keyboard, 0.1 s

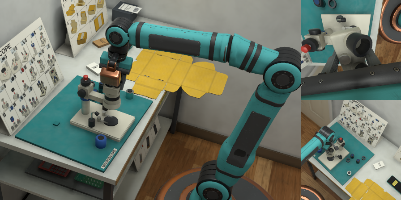R -46 941 1262, -6 100 1, 98 7 -17, 56. Camera 1158, 6 62 78, 100 -10 0

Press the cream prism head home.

> r1 l1 x10
